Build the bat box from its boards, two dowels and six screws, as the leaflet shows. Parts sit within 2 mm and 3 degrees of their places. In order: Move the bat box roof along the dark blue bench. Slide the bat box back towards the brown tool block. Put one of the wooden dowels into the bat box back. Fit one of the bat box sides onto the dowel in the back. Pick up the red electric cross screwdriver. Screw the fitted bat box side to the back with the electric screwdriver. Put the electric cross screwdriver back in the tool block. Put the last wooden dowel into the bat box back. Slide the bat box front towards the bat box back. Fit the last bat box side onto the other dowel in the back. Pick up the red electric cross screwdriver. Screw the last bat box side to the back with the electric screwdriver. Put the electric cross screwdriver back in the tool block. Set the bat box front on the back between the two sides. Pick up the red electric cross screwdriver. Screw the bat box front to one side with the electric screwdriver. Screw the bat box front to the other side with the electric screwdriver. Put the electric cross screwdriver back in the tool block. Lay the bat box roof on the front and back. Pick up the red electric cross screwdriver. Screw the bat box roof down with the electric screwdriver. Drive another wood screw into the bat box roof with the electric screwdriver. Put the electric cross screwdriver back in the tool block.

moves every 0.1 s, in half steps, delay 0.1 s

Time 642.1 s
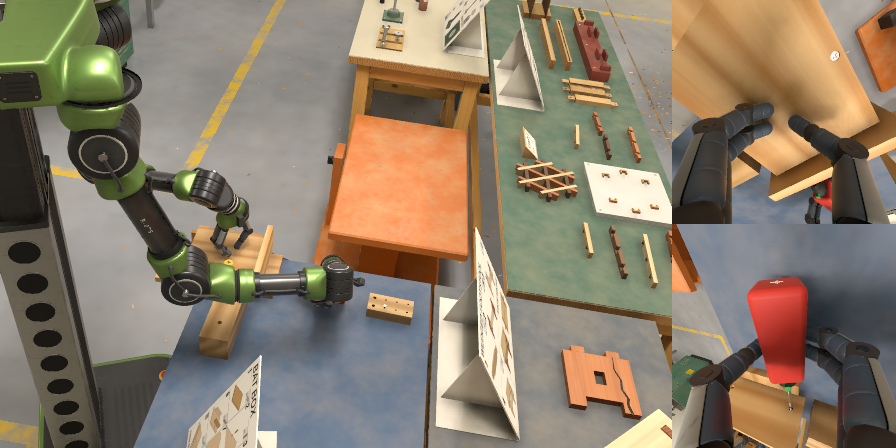C539 R521815567488592536492536407035t500473645i512526646m488526646e443757515 L459804592500600499578501563015t500513641i512481643m488480643e369761620

hold
hold
hold
hold
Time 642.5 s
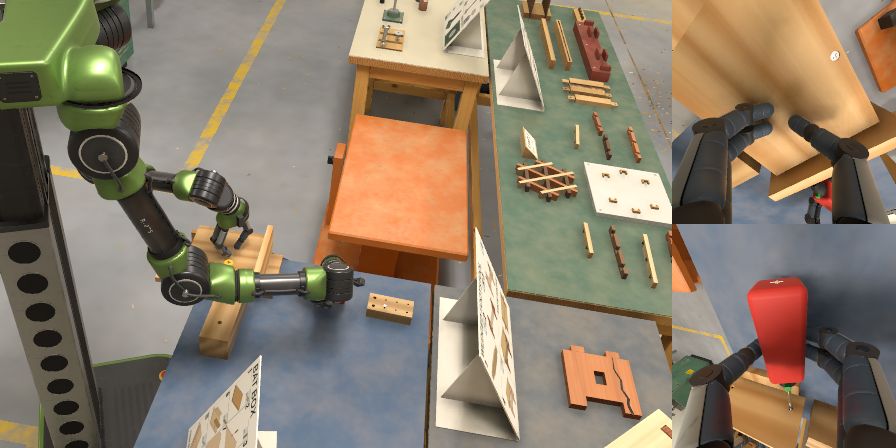C539 R521815567488592536492536407035t500473645i512526646m488526646e443757515 L459804592500600499578501563015t500513641i512481643m488480643e369761620

hold
hold
hold
hold
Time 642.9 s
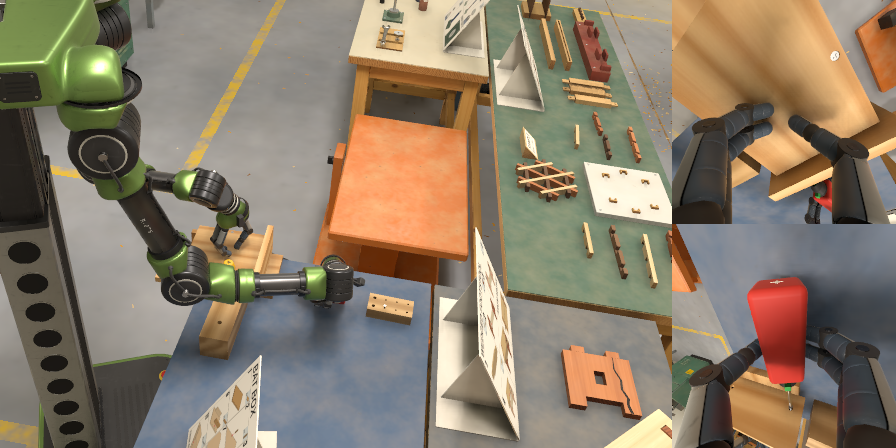C539 R521815567488592536492536407035t500473645i512526646m488526646e443757515 L459804592500600499578501563015t500513641i512481643m488481643e369761620

hold
hold
hold
hold
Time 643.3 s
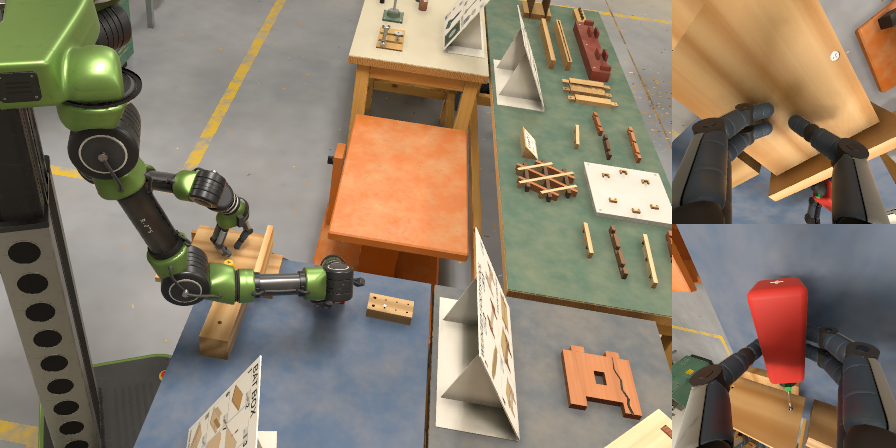C539 R521815567488592536492536407035t500473645i512526646m488526646e443757515 L459804592500600499578501563015t500513641i512481643m488481643e369761620

hold
hold
hold
hold
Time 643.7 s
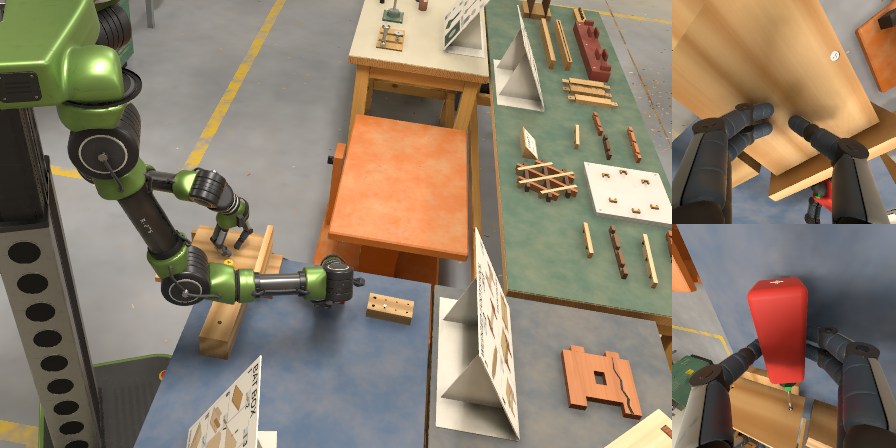C539 R521815567488592536492536407035t500473645i512526646m488526646e443757515 L459804592500600499578501563015t500513641i512481643m488481643e369761620

hold
hold
hold
hold
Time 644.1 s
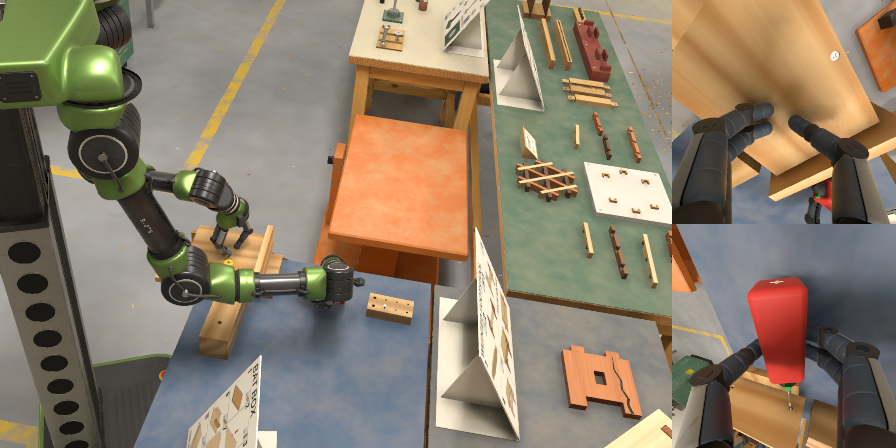C539 R521815567488592536492536407035t500473645i512526646m488526646e443757515 L459804592500600499578501563015t500513641i512481643m488481643e369761620

hold
hold
hold
hold
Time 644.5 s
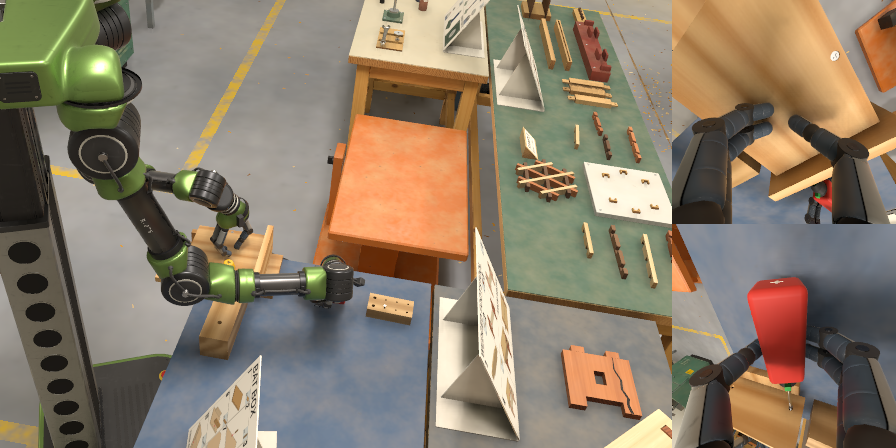C539 R521815567488592536492536407035t500473645i512526646m488526646e443757515 L459804592500600499578501563015t500513641i512481643m488481643e369761620

hold
R490504502
hold
hold
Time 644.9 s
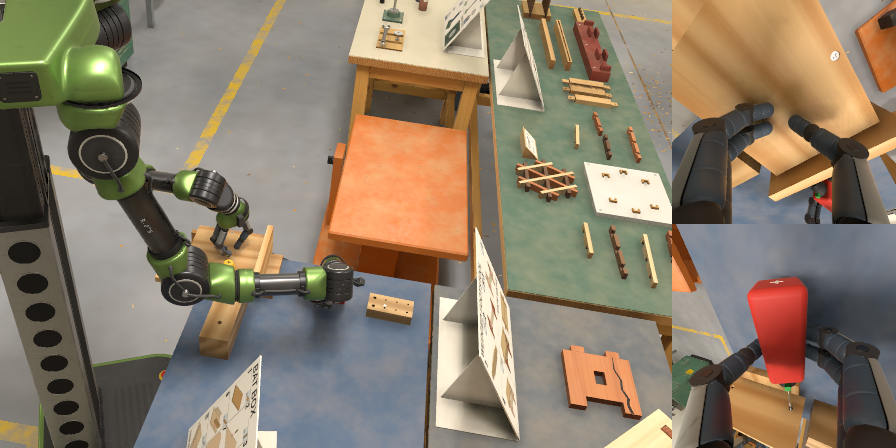C539 R521815567488592536492536407035t500473644i512526646m488526646e443757515 L459804592500600499578501563015t500513641i512481643m488480643e369761620

hold
hold
R487504502 L502538504
hold
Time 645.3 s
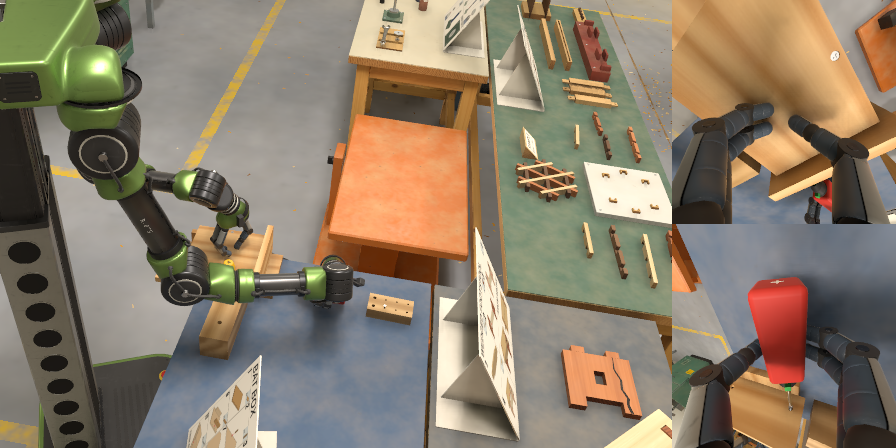C539 R521815567488592536492536407035t500473644i512526646m488526646e443757515 L459804592500600499578501563015t500513641i512481643m488480643e369761620

L502540504
hold
R487504502
hold
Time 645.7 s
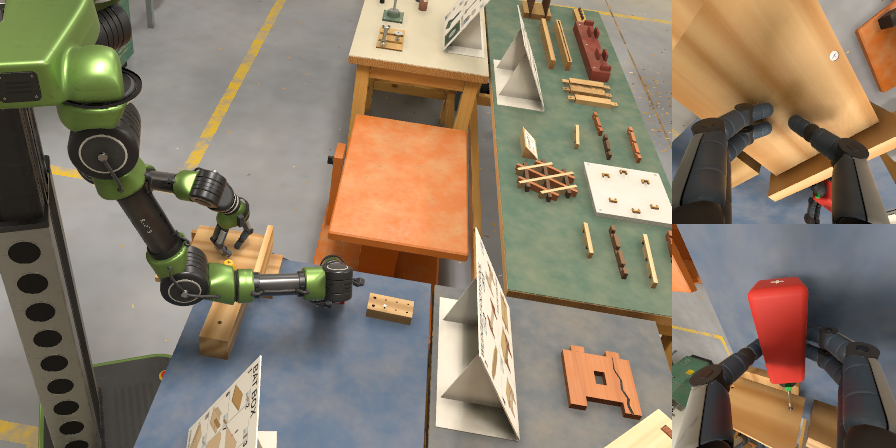C539 R521815567488592537492536407035t500473644i512526646m488526646e442757515 L459804592500600499578501563016t500513641i512480643m488480643e370761620

R487504502
hold
R487504502
hold
